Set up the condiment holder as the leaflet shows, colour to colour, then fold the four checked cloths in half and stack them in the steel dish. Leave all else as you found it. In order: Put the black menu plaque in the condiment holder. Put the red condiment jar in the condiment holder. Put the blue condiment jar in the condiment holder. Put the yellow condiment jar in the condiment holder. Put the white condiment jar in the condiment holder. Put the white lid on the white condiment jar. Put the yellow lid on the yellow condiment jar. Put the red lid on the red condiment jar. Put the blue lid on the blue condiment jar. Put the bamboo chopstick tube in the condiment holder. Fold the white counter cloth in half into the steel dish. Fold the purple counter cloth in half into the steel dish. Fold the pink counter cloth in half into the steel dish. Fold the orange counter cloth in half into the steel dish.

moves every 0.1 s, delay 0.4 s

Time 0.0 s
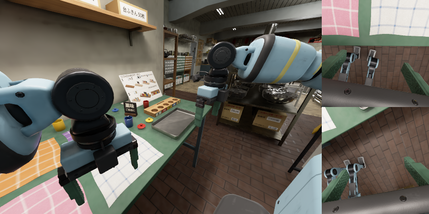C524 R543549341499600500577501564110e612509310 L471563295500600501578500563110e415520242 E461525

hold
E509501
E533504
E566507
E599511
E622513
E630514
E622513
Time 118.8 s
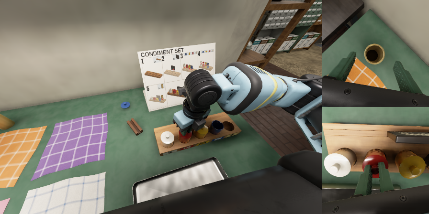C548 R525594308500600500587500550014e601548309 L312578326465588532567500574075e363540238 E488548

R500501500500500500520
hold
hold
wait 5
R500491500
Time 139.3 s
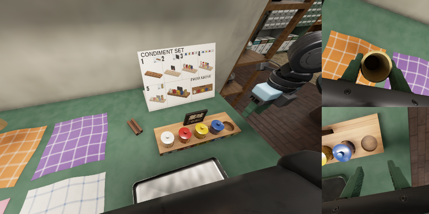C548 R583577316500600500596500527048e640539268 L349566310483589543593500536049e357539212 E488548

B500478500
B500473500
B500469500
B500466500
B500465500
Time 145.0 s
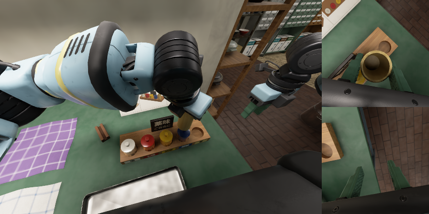C548 R583577316500600500596500527048e640540268 L526567312532588534572500431049e431530291 E488548

L504518501e503509501
Re500498499 L501519500e500510501
L499524500e497512501
L499521500
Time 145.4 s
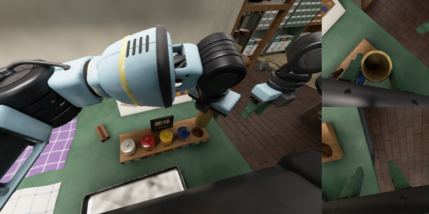C548 R583577316500600500596500527048e640539268 L542568315533589532569500428049e447531291 E488548

L499520500
L500512500
L500506500
L500502500
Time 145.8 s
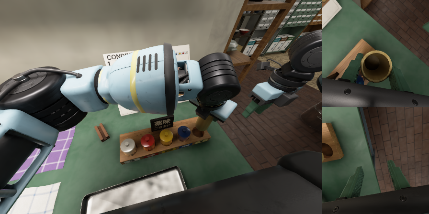C548 R583576316500600500596500527048e640539268 L543575316534588533569500428049e448535291 E488548

hold
hold
L500501500
L500503500
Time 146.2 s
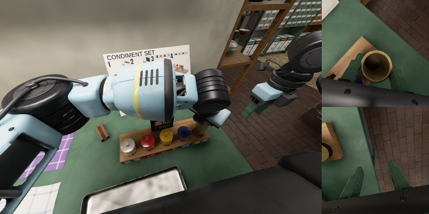C548 R583577316500600500596500527048e640539268 L543583316534588533569500428049e447538292 E488548

L500506499
L500508499
L500509499
L500509500
L500507500
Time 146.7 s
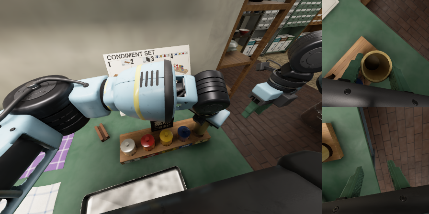C548 R583576316500600500596500527048e640539268 L543584316534588533569500428049e448539292 E488548

L500505500
hold
hold
hold
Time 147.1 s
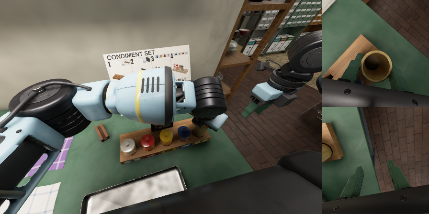C548 R583576316500600500596500527048e640539268 L543588316534588533569500428049e447541292 E488548

L500502500
L500504500
L500506500
L500507500
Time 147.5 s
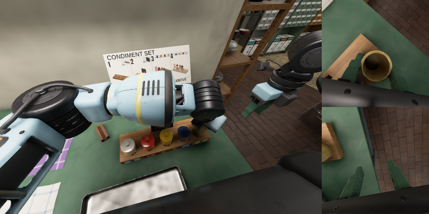C548 R583576316500600500596500527048e640539268 L543589316534588533569500428049e447542292 E488548

L500506500
L500504500
L500502500
hold
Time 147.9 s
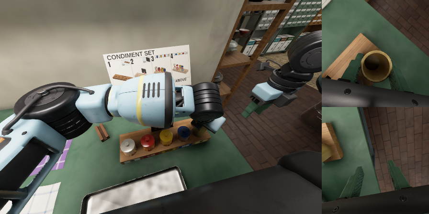C548 R583576316500600500596500527048e640539268 L543591316534588533569500428049e447543292 E488548

hold
L500502500500500500517
hold
hold
L500500500
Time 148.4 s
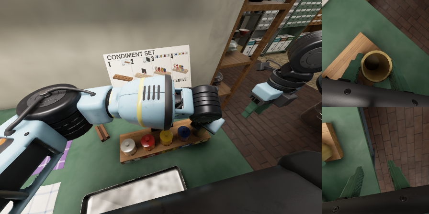C548 R583576316500600500596500527048e641539268 L543592316534588533569500428049e447544292 E488548

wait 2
L499490500
L499478500e497485500
L497466500
L495460499
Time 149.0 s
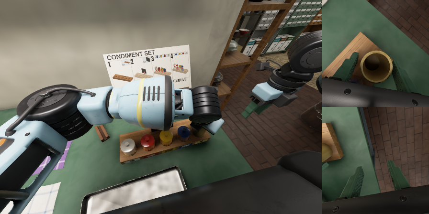C548 R583576316500600500596500527048e640539268 L543592316534588533569500428066e447544292 E488548

L487464497499501501500
L478472496498503502497
L466484495497504503500
L457493493497504504500e463494498
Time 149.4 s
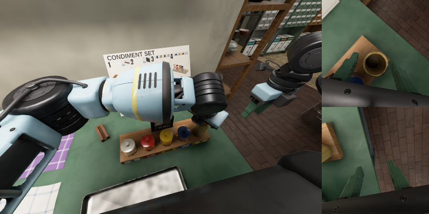C548 R583577316500600500596500527048e640539268 L542582316534588533569500428066e447539292 E488548

L453498491497504504500e459496496
L452498491497505504497e460498494
L453498492496505504500e460501492
L452498492496505505500e462500490
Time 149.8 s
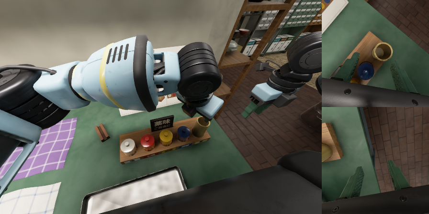C548 R583577316500600500596500527048e640539268 L531572314532590529566500425063e439533292 E488548

L452499492497504505500e462501488
L453498492497504504497e463501486
L453498491496505504500e464500484
L452498491496505504500e465501482
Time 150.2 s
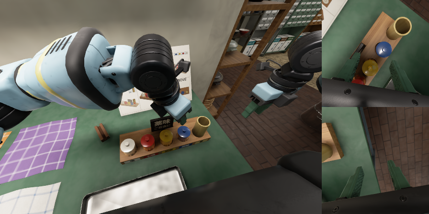C548 R583577316500600500596500527048e640540268 L510571310529593523561501421060e421532289 E488548

L453498493497505504500e465501480
L452499494497505505500e468500479
L452500495497505504500e467501476
L452501496498505504497
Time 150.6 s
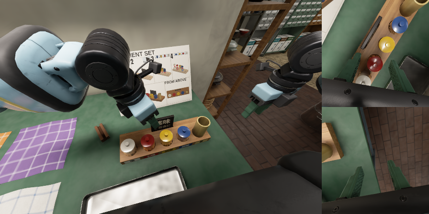C548 R583577316500600500596500527048e641539268 L490570306524596516555500416057e404532283 E488548

L452501497498505504500
L453501498498505504500
L452501498499504504500
L452502498499504504500
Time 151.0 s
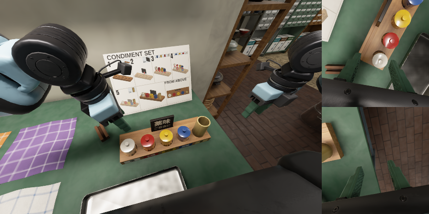C548 R583576316500600500596500527048e640539268 L469569304520597511549500413057e389533273 E488548

L452502498498505504500
L452502498498505504500e481501472
L452501498499505504500e483499472
L452501498499505504500e485500473
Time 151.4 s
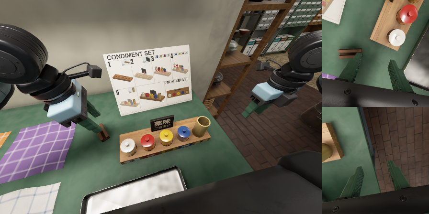C548 R583576316500600500596500527048e640539268 L448570303515599508542501409054e377535262 E488548

L452502498498505504500e487503475
L452502498498505504497e488502475
L452502499499505503500e491500478
L452501499499505504500
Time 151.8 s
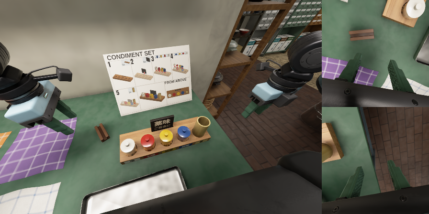C548 R583577316500600500596500527048e641539268 L427570302510599505535501406054e368536249 E488548

L452501498499505504500
L454501498499505504500
L462501499499504503500
L473501499499503502500
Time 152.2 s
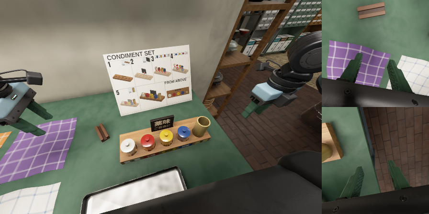C548 R583577316500600500596500527048e641539268 L406571301506600502528501404051e363537239 E488548

L486500500
L496500500
L500500500500500501500
hold
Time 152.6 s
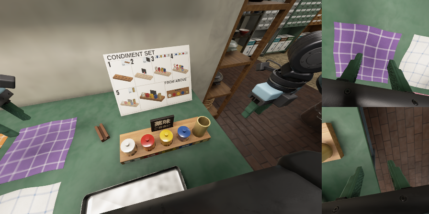C548 R583577316500600500596500527048e641539268 L388572301501600500521500402051e361538232 E488548

B500501500
B496503501
B488508501
B479514502
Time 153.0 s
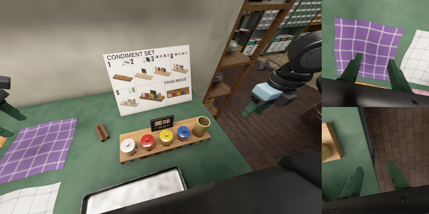C548 R583577316500600500596500527048e640539268 L386572301500600500521500402051e360538231 E488548

B470520504
B463524505
B457528505
B452531505
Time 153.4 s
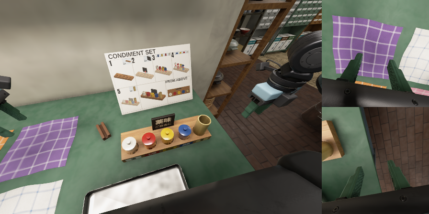C548 R583577316500600500596500527048e641539269 L386572300500600500521500402051e361538231 E488548

B448534506
B446535507
B445536507
B445536507
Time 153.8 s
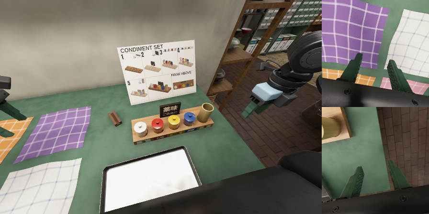C548 R583577316500600500596500527048e642539271 L386572301500600500521500402051e362538234 E488548

B447534506
B451532506
B456529505
B462525505
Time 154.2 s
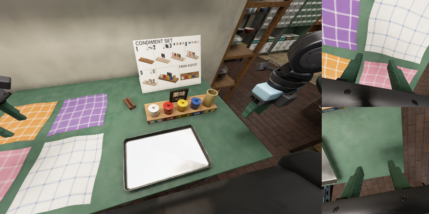C548 R583577316500600500596500527048e642539271 L386572301500600500521500402051e362538234 E488548

B469520504
B477515503
B485510502
hold
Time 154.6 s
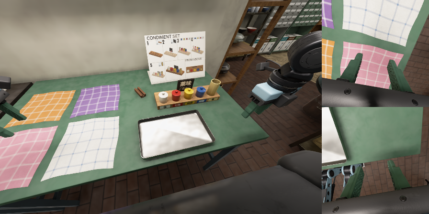C548 R583576316500600500596500527048e642539271 L386572301500600500521500402051e362538234 E488548

hold
hold
hold
hold
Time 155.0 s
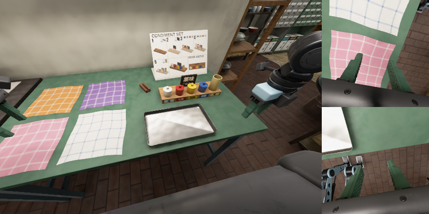C548 R583576316500600500596500527048e641539269 L386572301500600500521500402051e361538232 E488548

hold
hold
hold
E506501
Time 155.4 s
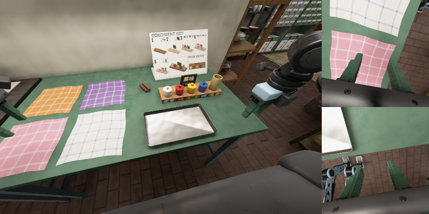C548 R583577316500600500596500527048e640539268 L386572301500600500521500402051e360538231 E488548

E526506
E550512
E564516
E555514
hold
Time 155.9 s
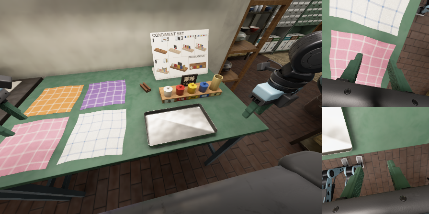C548 R584577315500600500596500526048e641539267 L387572302500600500519500402051e360538232 E489548

hold
hold
hold
hold
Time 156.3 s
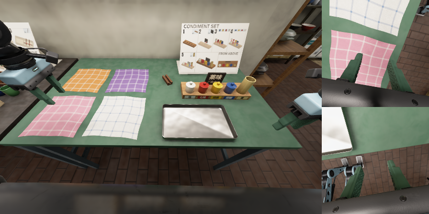C551 R601576294500600500600500503048e644539234 L405571327500600500496500400051e364537266 E502552

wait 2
R490501503500497500500 L502502501
R479501507500493500500 L504504502
R467502512500490500500 L507507504500501500500
R459503515500487500500 L509509506
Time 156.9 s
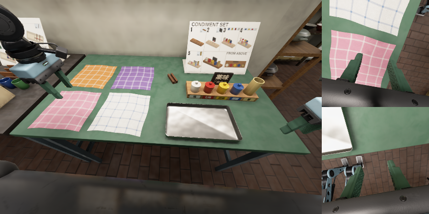C552 R602576291500600500600500500048e644538229 L408571330500600500493500400051e365537270 E504552

R455504517500485500500 L509509506
R455503517500485501500 L509509505500501500500
R454503516500486501500e479499544 L509509505
R454503516500486500500e477499543 L510509506
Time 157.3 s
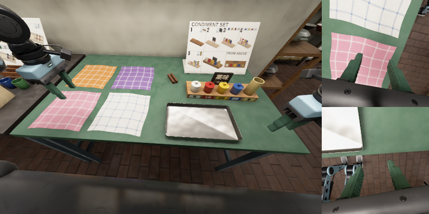C552 R592576295500600500599500511048e643539237 L410573332500600500492500400051e365537271 E504552

R454503516500485500500 L509509506500501500500
R454503516500485500500 L509509505
R455503516500486501500 L510508505
R455503516500486501500 L509508505
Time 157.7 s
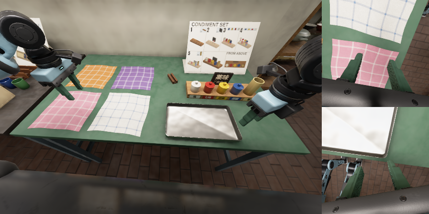C552 R572578302500600500594500533048e635541257 L414577334500600500491500400051e367539274 E504552

R455503516501485500500 L509509506500501500500
R454503516501485500500 L509510506
R454503516500485500500e461498527 L509510505500501499500
R455503516500486501500e460497524 L509509504
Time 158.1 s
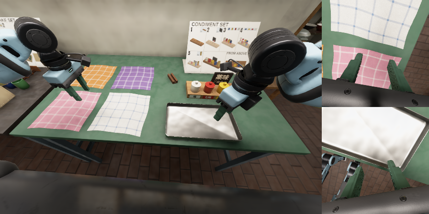C552 R555579308500600499586500550048e622541275 L418580336500600500490500400051e370540278 E504552

R455503516500486501500e460497521 L508509504500501500500
R455503516500485500500e457499519 L507510504
R455502516501485500500 L506510504501501500500
R454503516501486500500 L504511503
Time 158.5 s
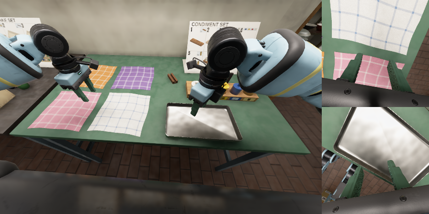C552 R533580316500600500571500570048e605542289 L422585339500600500489500401051e372542281 E504552

R454503516500486500500 L504512502
R455503516500485500500 L503512502
R456505515501485501500 L502513501
R457508514501486501500 L501513501
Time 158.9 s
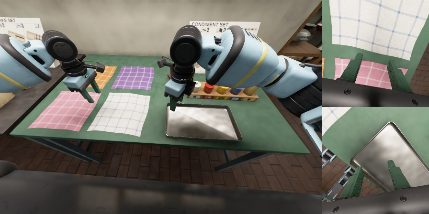C552 R514581324500600500554500584048e586541297 L425589340500600500488500401051e374543283 E504552

R462515511500487500500 L501514500
R467523508500488500500 L500514500
R472532506501490500500e473511496 L500514500
R477538503501492501500e476514497 L500513500
